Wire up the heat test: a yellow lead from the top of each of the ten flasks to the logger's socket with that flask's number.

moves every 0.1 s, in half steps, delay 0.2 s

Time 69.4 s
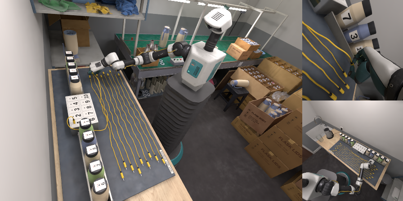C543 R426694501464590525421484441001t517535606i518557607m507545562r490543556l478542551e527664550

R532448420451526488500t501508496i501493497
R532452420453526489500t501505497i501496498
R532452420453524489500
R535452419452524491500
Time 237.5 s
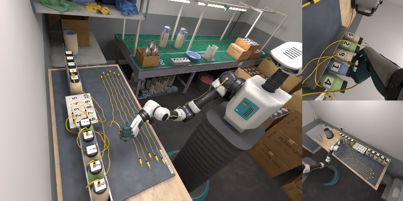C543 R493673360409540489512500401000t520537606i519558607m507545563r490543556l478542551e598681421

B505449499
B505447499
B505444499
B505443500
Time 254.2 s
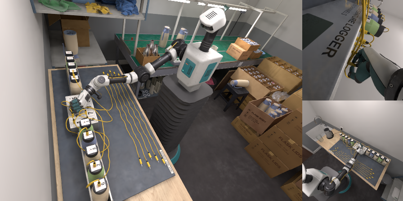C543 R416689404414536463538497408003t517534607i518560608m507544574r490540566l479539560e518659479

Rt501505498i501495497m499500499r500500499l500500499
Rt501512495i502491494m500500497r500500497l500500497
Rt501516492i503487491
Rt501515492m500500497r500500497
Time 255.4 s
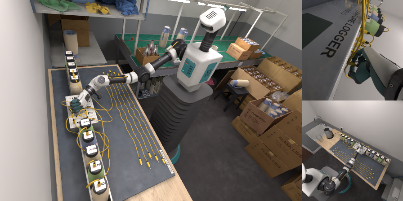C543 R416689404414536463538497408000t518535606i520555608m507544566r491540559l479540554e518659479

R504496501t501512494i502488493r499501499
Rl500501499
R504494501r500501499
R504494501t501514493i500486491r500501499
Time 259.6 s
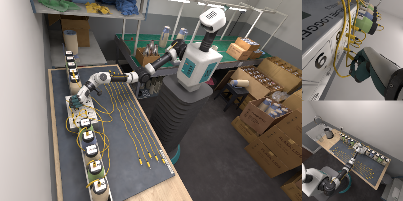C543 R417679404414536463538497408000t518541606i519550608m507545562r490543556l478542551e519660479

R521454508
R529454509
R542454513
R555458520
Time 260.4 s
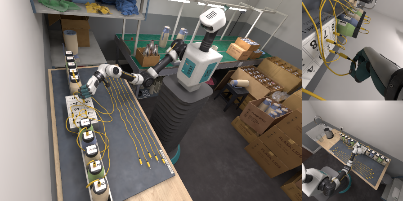C543 R431663410414536463538497408000t518541606i519550608m507545562r490543556l478542551e527670481

R571492526
R571498526
R571506524
R571510522
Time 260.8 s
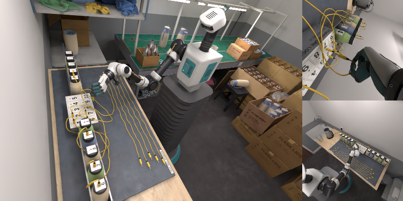C543 R445661415414536463538497408000t518541606i519550608m507545562r490543556l478542551e537679483

R571512522
R569510524
R555508520
R538504513
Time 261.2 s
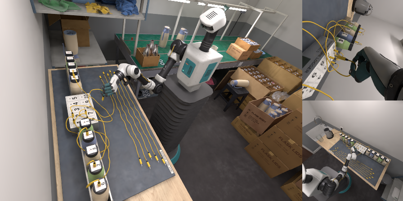C543 R457663420414536463538497408000t518541606i519550608m507545562r490543556l478542551e550686484

R519502505
hold
hold
hold
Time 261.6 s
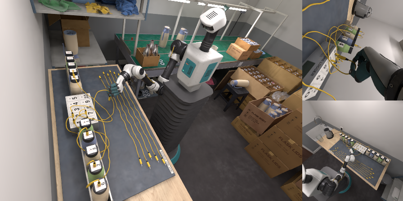C543 R466665423414536463538497408000t518541606i519550608m507545562r490543556l478542551e558688485

hold
hold
hold
hold
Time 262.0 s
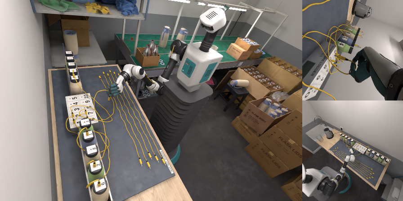C543 R465665423414536463538497408000t518541606i519550608m507545562r490543556l478542551e558688485

hold
hold
hold
hold
hold
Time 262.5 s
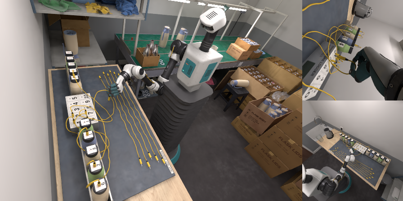C543 R465665423414536463538497408000t518541606i519550608m507545562r490543556l478542551e558688485

hold
hold
hold
hold
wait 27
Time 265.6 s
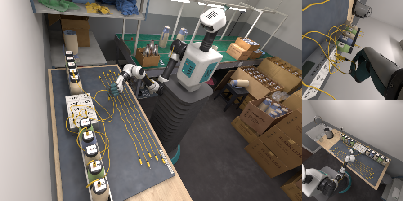C543 R465665423414536463538497408000t518541606i519550608m507545562r490543556l478542551e558688485

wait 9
R502496500499504492500
R500496500499508482500
R498498500499514469500
R496498501497520459500
R495498503496524455500
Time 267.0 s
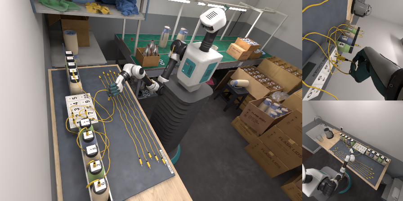C543 R465665423415539465536495407000t518541606i519550608m507545562r490543556l478542551e557688484

R495498503494528452500
R495498503492530452500
R495498503492532452500
R495498503492534454500
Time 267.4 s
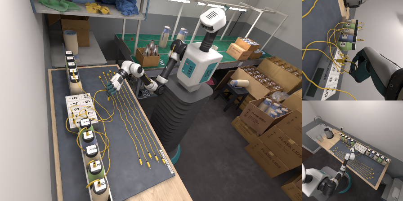C543 R464667424427565477516483403000t518541606i519550608m507545562r490543556l478542551e552684479

R495498503489536456500
R495500503489538458500
R495500503489538460500
R497498504488540461500
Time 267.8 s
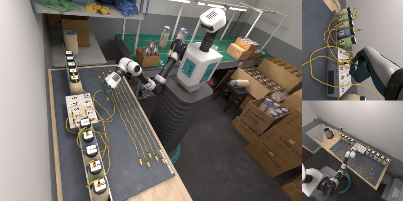C543 R463668425446583486490476403000t518541606i519550608m507545562r490543556l478542551e547680476

R497498506488542463500
R497498506488544465500
R497500504488544465500
R497500504487546467500
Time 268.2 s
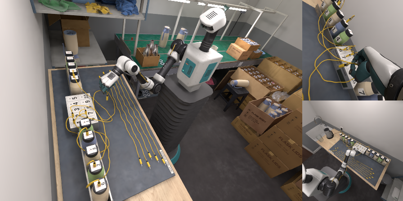C543 R463669427471595490453477415000t518541606i519550608m507545562r490543556l478542551e544677473

R497500504489548470500
R497500504489548472500
R497498504490548474500
R499498504492544478500
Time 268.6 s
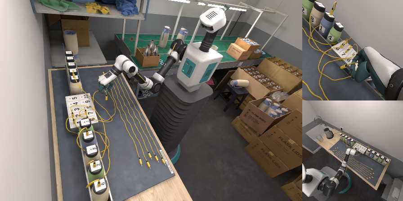C543 R462670428491599488423485438000t518541606i519550608m507545562r490543556l478542551e542674471

R499498504493538483500
R500498502494528487500
R502498502497520491500
R502498500499510496500
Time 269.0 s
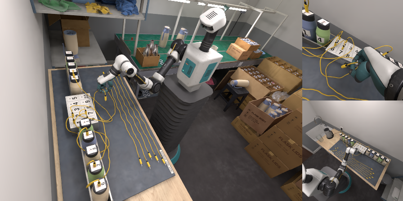C543 R462670428502598483407495463000t518541606i519550608m507545562r490543556l478542551e541672469

hold
hold
hold
hold
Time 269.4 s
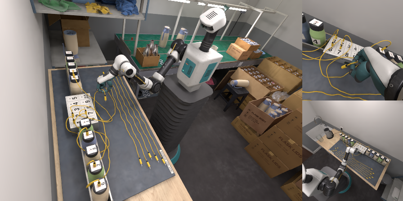C543 R462670428505598480403500474000t518541606i519550608m507545562r490543556l478542551e541672469

hold
hold
hold
hold
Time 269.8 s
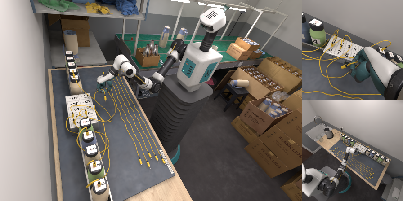C543 R462670428505598480403500474000t518541606i519550608m507545562r490543556l478542551e541672469

hold
B499505502
B497514506
B495524509
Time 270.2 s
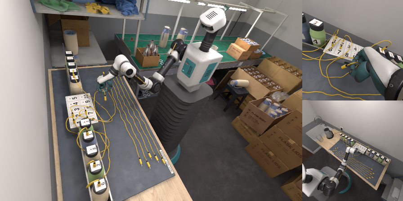C543 R462670428505598480403500474000t518541606i519550608m507545562r490543556l478542551e541672469

B494533512
B492540515
B491546518
B490551520
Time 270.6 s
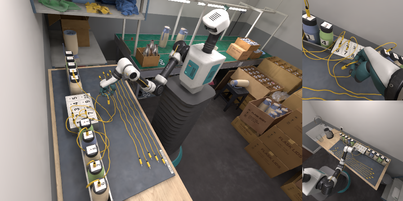C543 R470670419506598480404500472000t518541606i519550608m507545562r490543556l478542551e549671460

B489554521
B488555521
B489553521
B489552521
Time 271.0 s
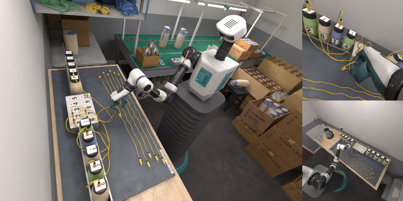C543 R490671395507598481406500466000t518541606i519550608m507545562r490543556l478542551e566672441

B490549519
B491545517
B493538515
B494530512
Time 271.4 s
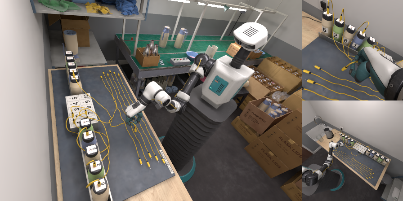C543 R513670372508598481408500460000t518541606i519550608m507545562r490543556l478542551e585672423

B496521508
B497512505
hold
hold
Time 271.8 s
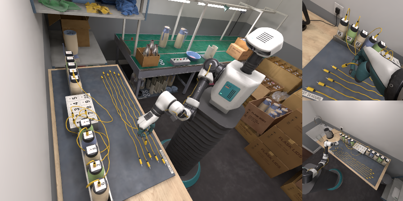C543 R528670358508598482410500457000t518541606i519550608m507545562r490543556l478542551e597672413

hold
hold
hold
hold
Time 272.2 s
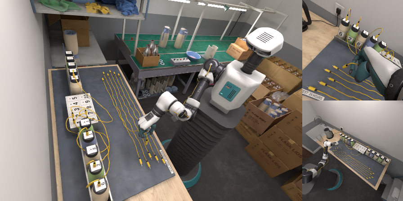C543 R528671358509598481410500457000t518541606i519550608m507545562r490543556l478542551e598672412

hold
hold
hold
hold
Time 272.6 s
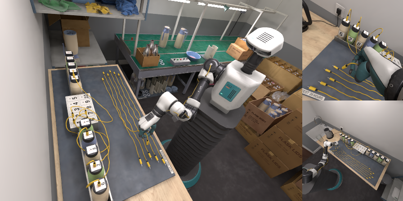C543 R528670358509598481410500457000t518541606i519550608m507545562r490543556l478542551e598672412

hold
hold
hold
R504496500
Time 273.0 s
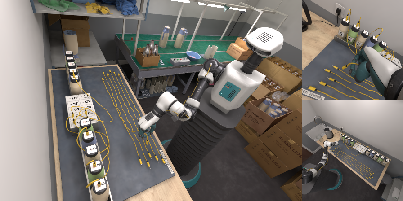C543 R528670358509598481410500457000t518541606i519550608m507545562r490543556l478542551e598672412

hold
hold
hold
hold
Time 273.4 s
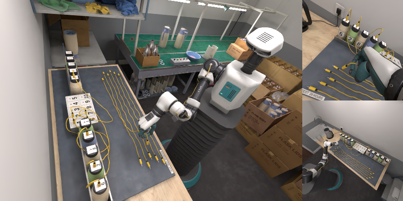C543 R528670358509598481410500457000t518541606i519550608m507545562r490543556l478542551e598672412

hold
hold
hold
hold
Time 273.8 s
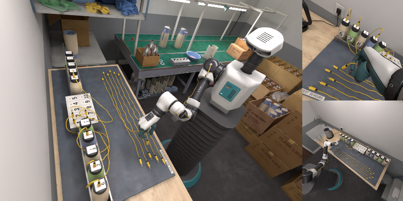C543 R528670358509598481410500457000t518541606i519550608m507545562r490543556l478542551e598672412

hold
R490510492
R475526480
R458544469502500501500
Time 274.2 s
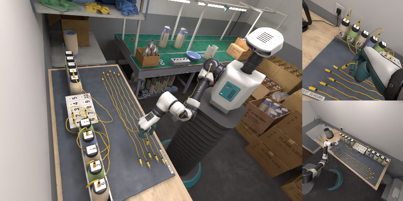C543 R528670358509598481410500457000t518541606i519550608m507545562r490543556l478542551e598672412

R448556461
R443572459503502503500
R447582465
R463582480
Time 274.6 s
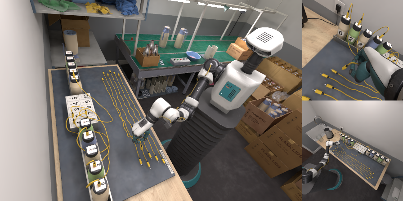C543 R520679352509598483410500456000t518541606i519550608m507545562r490543556l478542551e593670413

R479572494501500503500
R490558505
R494546511
R493538514
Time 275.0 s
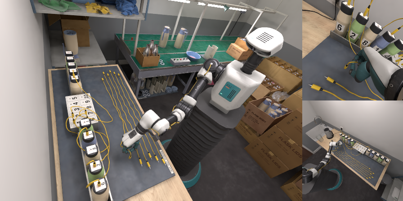C543 R511696347508598484410500457000t518541606i519550608m507545562r490544556l478542551e590669414

R494536517
R492534521
R492532522
R490530526
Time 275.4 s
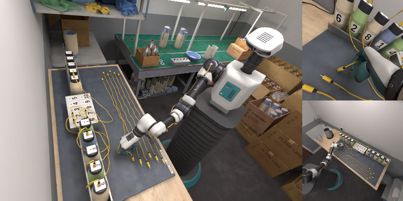C543 R509704350507598484410500457000t518541606i519550608m507545562r490543556l478542551e589671417

R492528527
R491524529
R491518524
R494508515
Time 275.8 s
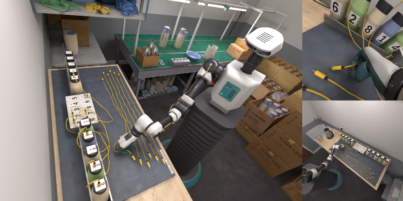C543 R507713355507598484410500457000t518541606i519550608m507545562r490543556l478542551e588674422

R500500504
hold
hold
R502496501
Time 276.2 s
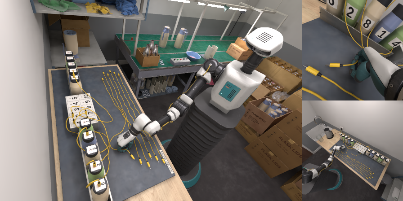C543 R505716359507598484410500457000t518541606i519550608m507545562r490544556l478542551e588675424

hold
hold
R502494501
hold
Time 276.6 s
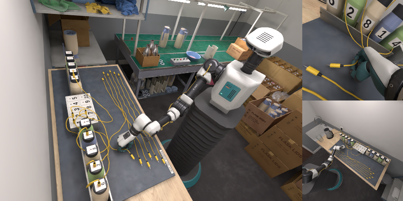C543 R505716358507598484410500457000t518541606i519550608m507545562r490543556l478542551e588675424

R502496501
hold
hold
hold
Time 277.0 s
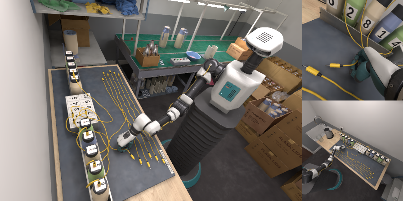C543 R505716359507598484410500457000t518541606i519550608m507545562r490543556l478542551e588675424

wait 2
Rm500500501
Rt503517489i504485487m500500502r500499501l501499501
Rt500501497i500501496m500497504r500499503l501498505
Rt500488501i498515500m500498509r500497508
Rt500486502i498518500m500499507r500498505
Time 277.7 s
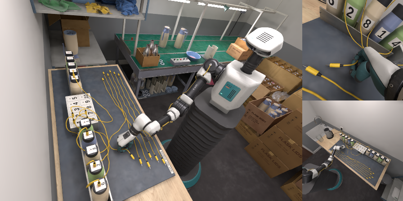C543 R505716359507598484410500457000t518541606i519550608m507545563r490543556l478542551e588675424

Rt500487503i498518501m499500508
Ri499509500m499501505r500500502l500500502
Rt500497499i500501500m500501503
Rt500499499
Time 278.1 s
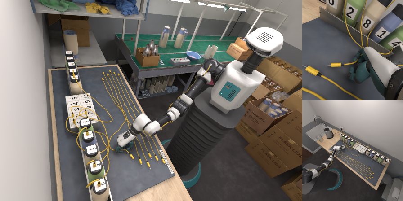C543 R505716359507598484410500457011t518529607i517567607m506543572r490541562l479540556e588675424

Ri500497501r500500502l500500502
hold
Ri500499500r500500502
Rl500499501
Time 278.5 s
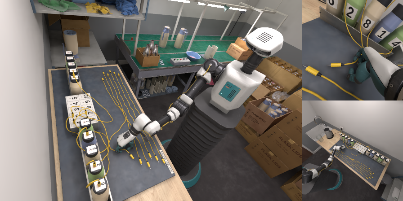C543 R505716359507598484410500457015t518527606i517568607m506544575r490541564l479540558e588675424

hold
hold
hold
Rt499491501i499511500
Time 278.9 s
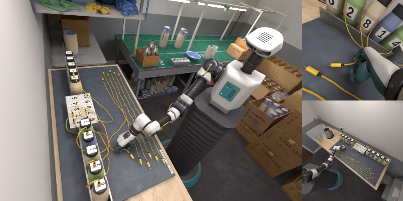C543 R505716359507598484410500457014t518527606i517567608m506544575r490541566l478539560e588675424

Rt498488503i498513503
Rt498488503
hold
Ri499502501
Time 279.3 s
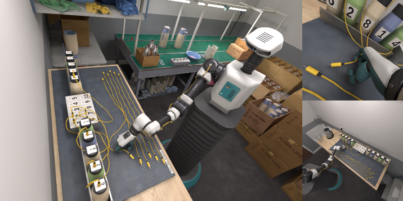C543 R505716359507598484410500457025t517520607i516575608m506544575r490541566l478539560e588675424

Rt499498501
R503498499t499498501
R503498497
R502500494i500501500
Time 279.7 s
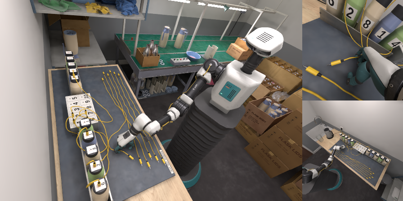C543 R505715358507598484410500457033t515514609i515580611m506544575r490541566l478539560e587675424

R503500493t500498501
R503500493
R503498491i500499500
R503498491
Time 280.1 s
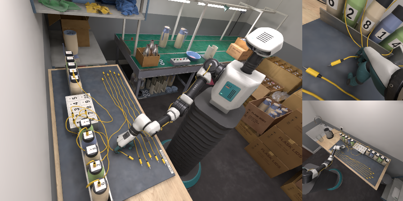C543 R504715358507599484410500457035t514513609i515581611m506544575r490541566l478539560e587674423

R503496493t501500500
R504496495
Rt502501500
hold
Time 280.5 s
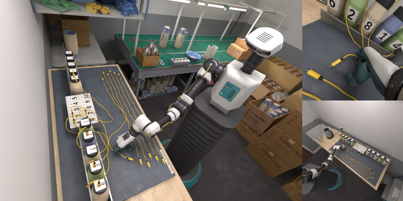C543 R504715356508599485410500457035t514512610i515580611m506544575r490541566l478539560e587673422

hold
Rt500501500
Rt499500500
R504494500
hold
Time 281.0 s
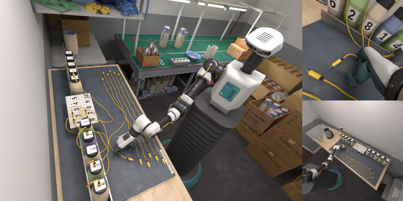C543 R505715356507598484410500457034t516513610i515580611m506544575r490541566l478539560e587673422

hold
hold
hold
hold
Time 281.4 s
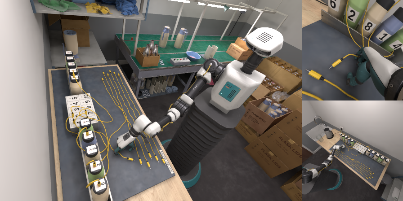C543 R505715356507598484410500457034t515513610i515580611m506544575r490541566l478539560e587674422

R508494507t500497507i500508511
R516492514t500488513i500521514
R520490520t497479513i500519512
R522502521t499483507i501516503
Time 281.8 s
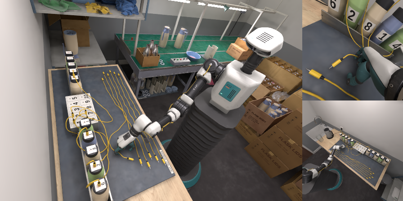C543 R505714356507598484410499457037t515511614i515583617m506544575r490541566l478539560e588674422

R520508520t498487501i501507499
R520506520t501491498i500503499
R519500522t501493498
R519496522t499495498i499499500
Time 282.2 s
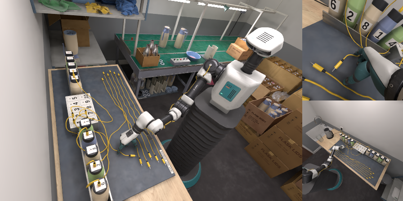C543 R509712360507598484410500457066t516493624i516604624m506544575r490541566l478539560e590677425

R520492520t499498499
R520490520t499501501i500499501
R518490520t499503501
R518492520
